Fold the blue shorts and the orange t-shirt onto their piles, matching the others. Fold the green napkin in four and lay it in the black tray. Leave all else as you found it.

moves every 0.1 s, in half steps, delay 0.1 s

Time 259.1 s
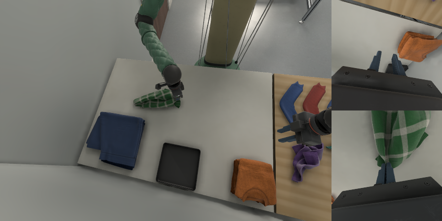C568 R487711350506599490472512595002e438677473 L591678286466594495481488403031e710586355

R569468488495510496500e545522464 L504494547500502506500
R564466489495510496500 L502494547500502506500
R562464488495510496500 L502496547500502506500
R558460489495510496500 L502496547498502506500
R556454488495510496500 L502496547500502506500
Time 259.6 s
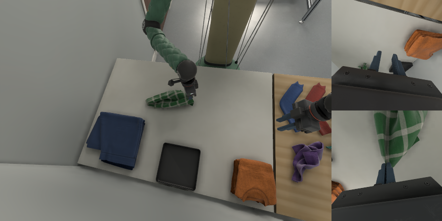C568 R505703346507599485481517597002e448682466 L593677298460592495480486403031e718586360

R554448490495510496500 L500494546500502506500
R554444490495510496500e545514458 L500496546500502506503
R551440491495510496500e547512456 L500496546498502506500
R549436490495510496500 L500498546498500506500
R547432490495510496500e527494448 L500496546500500506500e515504513
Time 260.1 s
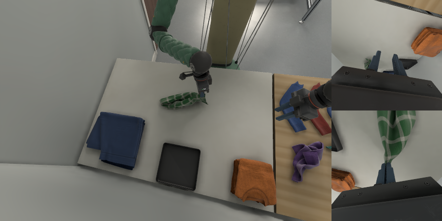C568 R519689343509597479491521597002e459686457 L594676309455589495480484403034e725588366

R543430491495510496500e499476439 L497496547499502508500e513504512
R536430493495510496500e471458434 L498496546500502506500
R531430495495510494500e459448432 L497496547500502506500
R527430496495510494500e456442434 L497496547500502506503
R521428494495510496500e455438435 L499496548498502506500
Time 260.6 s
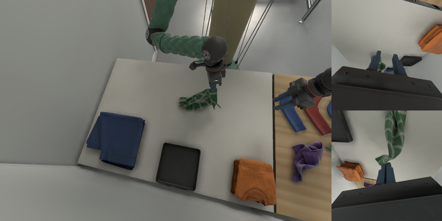C568 R530671340509596474501526597002e456679443 L594676321450586495480483404034e730588371

R520428496495510496500e457432436 L499496548498502506500
R518428497495510494500e457430438 L499496548500502506500
R515426499495508494500e456426440 L498498546500500506500
R511426497495508496500e459420439 L496498545500502506500
R509432497495508496500e461416444 L497496541498502506503
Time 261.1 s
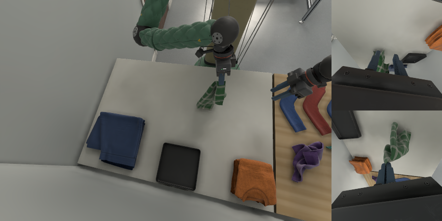C568 R534655338510595469510530595002e443661428 L594676332445584495480481404037e736589376

R507438498497508497500e465420451 L499496537499502504500
R504444499497506497500e481442462 L498496533501500504500
R504450501497506497500e487452469 L497496530501500504500
R502458501497506497500e486452472 L496498526
R500464500e490462478 L497496522499502502500
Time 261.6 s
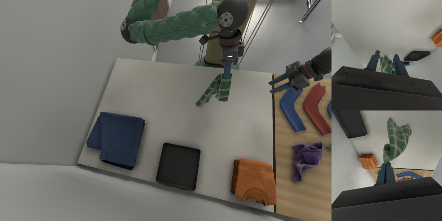C568 R537638337510593465517533593002e435643417 L594676341441581495480480404040e739590380

R497472501499502497500 L499496516
R497478501 L498496512499500502500
R499486504500502500500
R499494504 L498498506
hold
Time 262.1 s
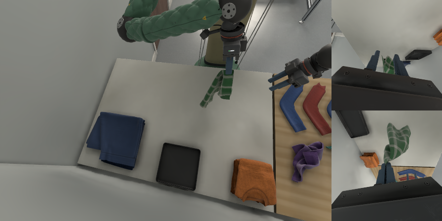C568 R537633337510593464519534592002e433637413 L594676344440580496479479404040e740590382

hold
hold
hold
R497496503
R494498505
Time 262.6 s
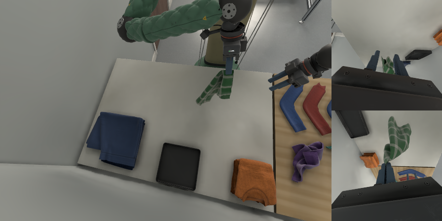C568 R537633337510593464519534592002e433637413 L594676344440580496479479404040e740590382

hold
hold
hold
hold
hold
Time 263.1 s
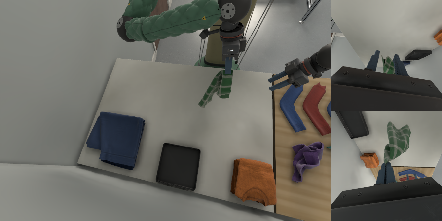C568 R536633337510593464519534592002e433637414 L594676344440580496479479404040e740590382

hold
hold
hold
hold
hold
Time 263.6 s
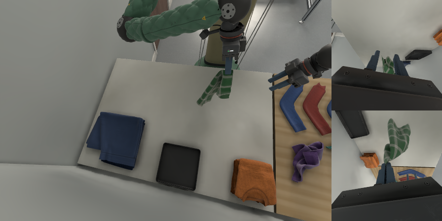C568 R536633337510593464519534592002e433637414 L594676344440580496479479404040e740590382

hold
hold
hold
hold
hold
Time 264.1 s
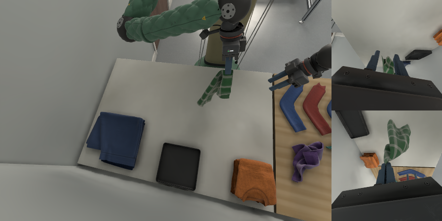C568 R536633337510593464519534592002e433637414 L594676344440580496479479404040e740590382

hold
hold
L494496500501500503500
L490496497503500505500
L485494495503502509500
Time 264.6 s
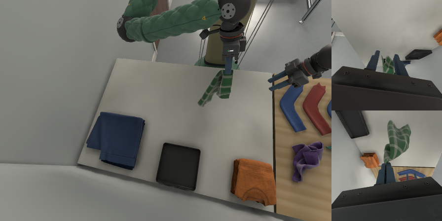C568 R536633337510593464519534592002e433637414 L593676344439579496480480404040e740590382

L482494492505502512500
L477492486507502517500
L471492485510502520500
L470490482510502522500
L468488483509502524503
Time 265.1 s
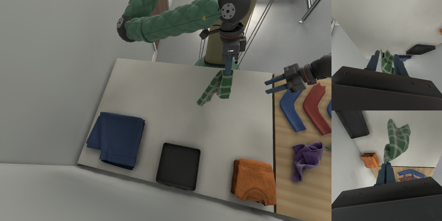C568 R536633337510593464519534592002e433637414 L587675340428570503480484403040e738593380

L468490483509502524500
L468490481509502524500
L470488482510502522500
L470488482510502522500e477554495
L470488482510502522500e474558496
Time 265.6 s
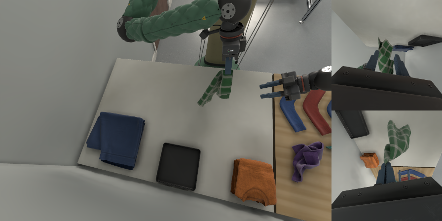C568 R536633337510593464519534592002e433637414 L579672334416553510481489402043e735603380

L470488482509502524500e473562498
L470490482509502524500
L471490480510502522500
L470488482510502522500
L470488482509502524500e461576504
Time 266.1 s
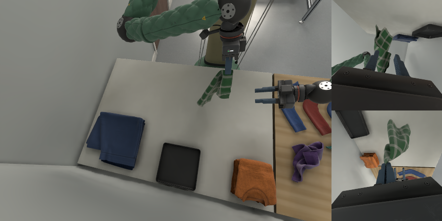C568 R536633337510593464519534592002e433637414 L572670329407533516481494402043e730617380

L472488483510502522500e457586511
L474488483510502522500e453588515
L478490484508502519500e457576511
L479492487507502517500e458564508
L484492491505500510500e465548506
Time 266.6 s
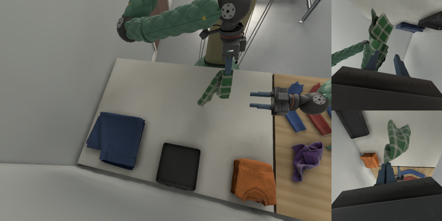C568 R536633337510593464519534592002e433637414 L566668324403513521479499402043e721636384

L489494496504500508500e472538504
Le481524500
L497496501
hold
hold
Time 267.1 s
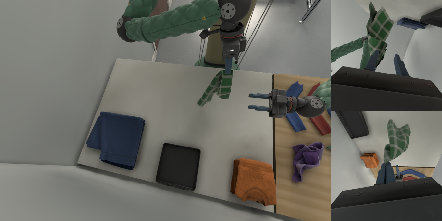C568 R536633337510593464519534592002e433637414 L564667322403508521479500402043e718643386

L492496506499500497500
L483492507499500496494e482510492
L472488508498500493500e478506484
L465486510499500491491e477494474
L461484511497500491500e477486467
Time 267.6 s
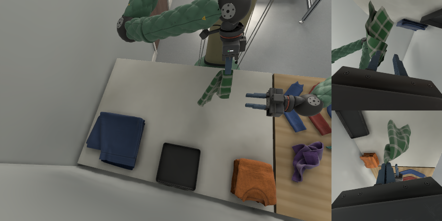C568 R536633337510593464519534592002e433637414 L560666323403512521479500402031e716643385

L458490512497500491496e475484465
L458494512497500491500
L459496510499500491500
L458498512499500491500
L458500512
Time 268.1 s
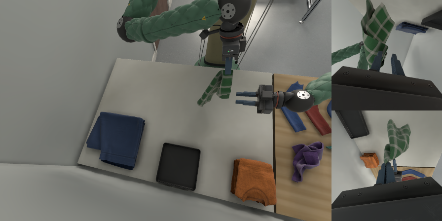C568 R536633337510593464519534592002e433637414 L549665326404520521479500402026e712639377

L458500512499500496500
L461504511499500496500
L470502507e471500478
L479504508
hold
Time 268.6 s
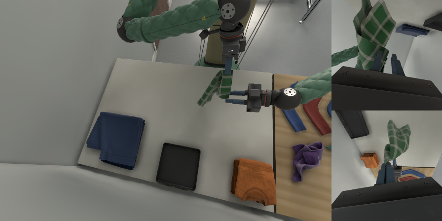C568 R536633337510593464519534592002e433637414 L540666328405523521479500402026e706638372

hold
hold
L499496502498500499474
hold
hold
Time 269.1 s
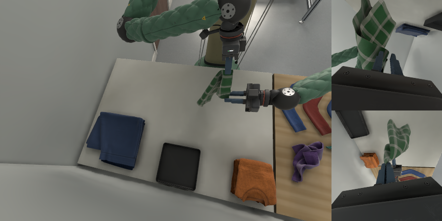C568 R536633337510593464519534592002e433637414 L539666328405524521479500402010e705638371

hold
hold
hold
hold
hold
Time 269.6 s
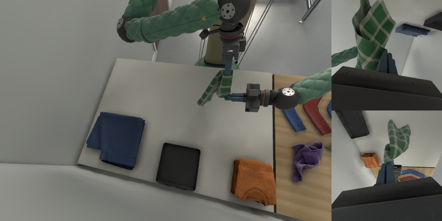C568 R536633337510593464519534592002e433637414 L539666328405524521479500402002e705638371

hold
L501496503501500498500
R499496504499500497500 L506494502500500494500
R497494503499500496500 L510492501499500491500
R495494503500498494500 L512490502497500491500
R495494503502498494500 L514488502497500489500
R497494503502498494500 L518486502497500484500
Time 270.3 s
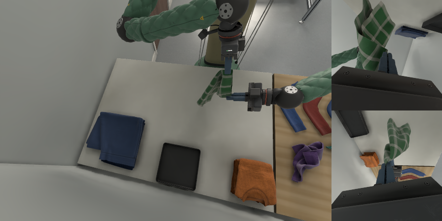C568 R536633337513592464520534592002e432637415 L541665328406529520479500402002e707633369

R497492503501498492500 L523482501495500482500
R495494503501496490500 L525482502496500480500
R495494503501496490500 L527478502497500478500e507432473
R495494503501498490500 L527476500495502475500e507428473
R495494503502498488500 L529474501493502475500e502428473
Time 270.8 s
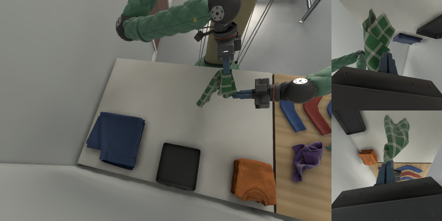C568 R535632337520592466520531593002e430639418 L547662327412544519479500402002e711617364

R495496503502496488500 L529474501494500473500
R495496503500496487500 L527472500496500473500
R495498503500498487500 L527472502495500475500
R497500503502498488500 L527470502493500475500
R499500502502496488500 L527470502494500473500
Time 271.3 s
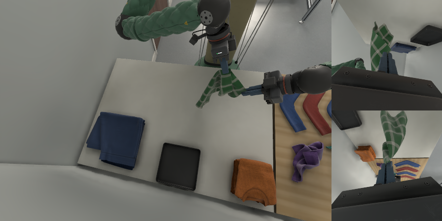C568 R534632337531589467520528594002e428641423 L555655327425564516479500402002e714598360

R501500503502496488500 L527468502496500473500
R500502500502498488500 L524470503495502475500e488454484
R502502501502498488500 L522468503495502475500e485454482
R502502501502498488500 L522466503496500473500e483454482
R503502503502496488500 L520466504496500473500e479454481
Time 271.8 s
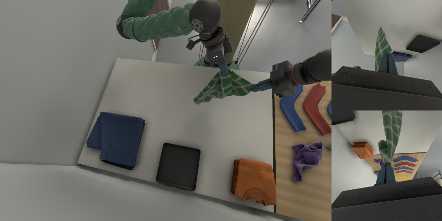C568 R534632337542586470521524595002e428644427 L562648327441580513479500402002e714584357

R504504501500496487500 L520466504494500473500
R506504500500498487500 L518464504494500473500
R508504501502498488500 L518466504493500475500
R510504501502498488500 L518464504495500475500
R511504499502498488500 L516466503495500475500
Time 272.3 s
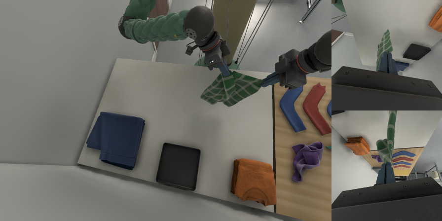C568 R536634336552581472520520596002e429648431 L568639327462592508479499402002e710571354

R511506499502498488500 L513464504496500473500
R513506500502498488500 L513464506496500473500
R515506499502498488500 L511464506494500473500
R515504499502498488500 L511464506493502475500e460458481
R517504499502498488500 L508464507495500475500e454454481
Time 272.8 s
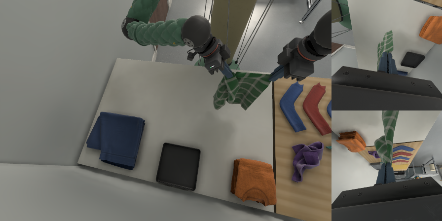C568 R539636335561575474521517596002e431653433 L571631327484599503479500402002e703560350

R517504499502500488500 L508466507495500475500e457462482
R511502499500500494500 L505480504497500484500e471486486
L502488501e482494492
Le491504495
hold
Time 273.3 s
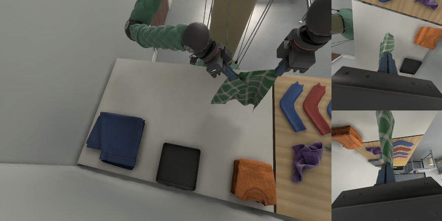C568 R543637334567570475521514597002e434656434 L573625328500600500479500402002e697552348

hold
hold
hold
hold
hold
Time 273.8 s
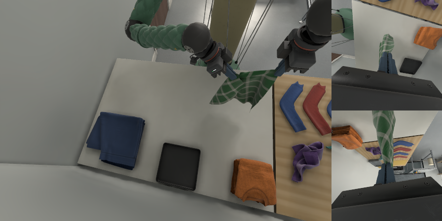C568 R543637334567570475521514597002e434656434 L573625328500600500479500402002e697552348

hold
hold
hold
hold
hold
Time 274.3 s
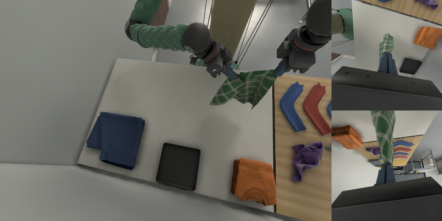C568 R543637334567570475521514597002e434656434 L573625328500600500479500402002e697552348

hold
hold
hold
hold
hold
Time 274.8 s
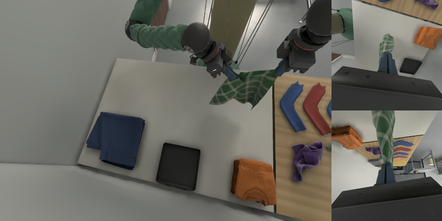C568 R543637334567570475521514597002e434656434 L573625328500600500479500402002e697552348

hold
hold
hold
hold
hold
hold
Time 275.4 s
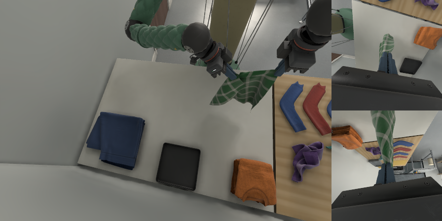C568 R543637334567570475521514597002e434656434 L573625328500600500479500402002e697552348

hold
R499498504500500500510 L501494503
R499498504501500498515 L501492504501500498500
L501490504
R497498503499500497511 L499490504499500497500
R497498503499500497500 L499488502499500496500
R497500503499498496504 L499486504499500496500
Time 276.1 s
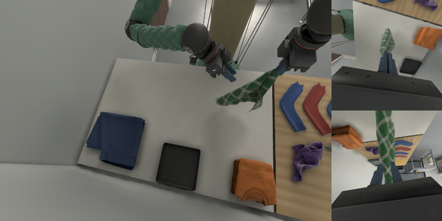C568 R542638335568569475521514597023e433657435 L573624328501600500479500402002e696551347

R491504503501498492500 L499484504497500495500
R486508506501500490503 L501482503497500495500
R481512507499500489500 L501482503500500494500
R479516508499498489504 L499482504500500494500
R477518507499498489500 L499482504497500495500
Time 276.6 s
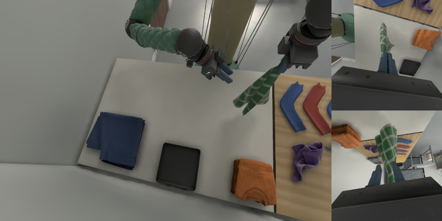C568 R540640335573564476521513597030e432659440 L573620328506600499479500402002e694548347

R479520508499498489500 L499482504497500495500
R483520507502498488500 L501482504499500496500
R486520506502500488504 L501482503500500494500
R488522505502500488500 L502484501500500494500
R490522505500500487500 L501484503497500495500
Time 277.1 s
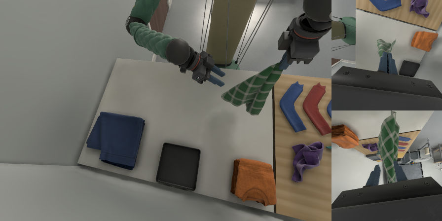C568 R534646337580556477521510597038e431663450 L573616328511599498479500402002e691545346

R490524505500500487500 L501482504497500495500
R490524505502500488500 L501482504499500496500
R492526506502498486500 L501484504499500496500
R492526504502498486503 L501484503499500496500e480486496
R492528504502500488500 L501482503500500494500e478484495
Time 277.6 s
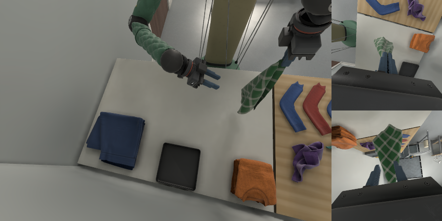C568 R531652337585547478521507597038e433668458 L573613329515599497479500402002e689542346

R494530505502500488505 L501482503499500496500e483494495
R496532505502500488500 L503488505499500496500
R496532505502500488500 L503490503499500497500
R497534503502500488500 L501490503499500497500
R497532503502500488500
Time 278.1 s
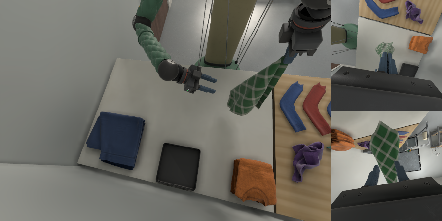C568 R529661338591536479521502598043e437674465 L572609329519598496479500402002e686538346

R499520502501500492500
hold
hold
L504496501
hold
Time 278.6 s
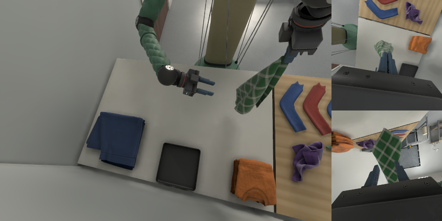C568 R528666338593531480521500598043e440677467 L572609329520598496479500402002e686538346

hold
R503496503 L503498503
R506496502
L504498501
hold
